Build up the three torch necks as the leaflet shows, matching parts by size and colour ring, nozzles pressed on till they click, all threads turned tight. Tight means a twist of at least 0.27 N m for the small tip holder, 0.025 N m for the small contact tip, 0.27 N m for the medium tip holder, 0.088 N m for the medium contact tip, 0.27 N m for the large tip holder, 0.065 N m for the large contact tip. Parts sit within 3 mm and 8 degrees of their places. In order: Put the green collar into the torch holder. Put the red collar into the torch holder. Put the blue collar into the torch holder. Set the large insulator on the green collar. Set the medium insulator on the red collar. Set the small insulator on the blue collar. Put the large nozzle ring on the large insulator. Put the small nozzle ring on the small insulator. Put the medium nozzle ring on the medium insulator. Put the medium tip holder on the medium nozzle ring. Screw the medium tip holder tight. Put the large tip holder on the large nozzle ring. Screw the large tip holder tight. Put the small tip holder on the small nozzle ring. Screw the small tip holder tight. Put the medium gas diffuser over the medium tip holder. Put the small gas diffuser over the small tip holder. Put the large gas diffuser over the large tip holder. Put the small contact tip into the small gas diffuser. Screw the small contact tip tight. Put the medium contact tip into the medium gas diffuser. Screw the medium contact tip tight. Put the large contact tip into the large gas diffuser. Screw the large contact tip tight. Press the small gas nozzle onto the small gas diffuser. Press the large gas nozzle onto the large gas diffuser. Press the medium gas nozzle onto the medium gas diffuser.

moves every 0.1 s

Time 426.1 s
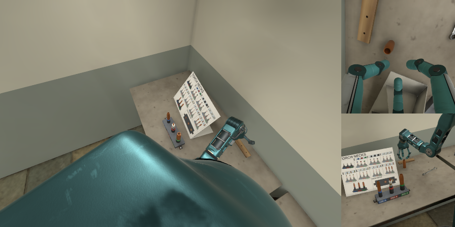C558 R593684318501600503402501479039t500472653i524514652m476514652e531641265

R532517500497505500500
R517515500
R506509501500501499500
R501503500
hold
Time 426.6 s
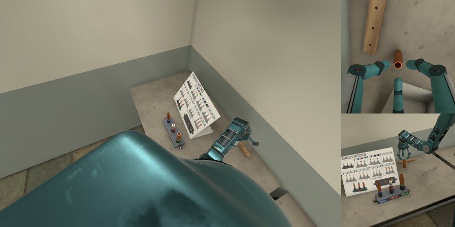C558 R602690317500600500401500484039t500472653i524514652m476514652e537638268

R499500500500500500500
R500501501
R500507501500498500500
R500513500500496500500
R500518499
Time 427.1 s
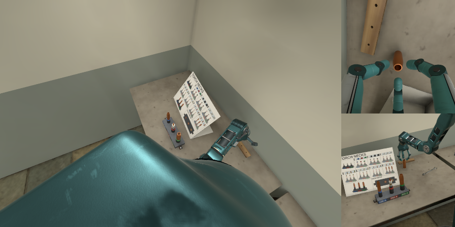C558 R602694317500600500402500481039t500472653i524514652m476514652e537638268

R500521500500498500500
R500522500
R500520500t500504500i498499500m501499501
R500515500t500506500i496498500m503498501
R500510500t500506500m504498500
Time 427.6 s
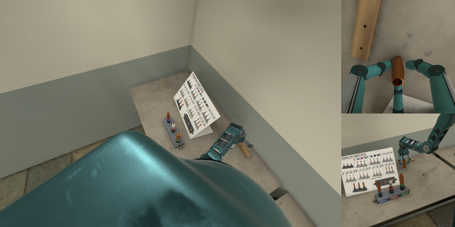C558 R602704317500600500402500479035t500475653i523513652m477513653e537638268

Rt500506500i496498500m505497500
Rt500506500i496498500m505497500
R500500500t500506500i496498500m505497500
Rt500501500i496498500m505497500
R499499500t500504498i497498498m504498498
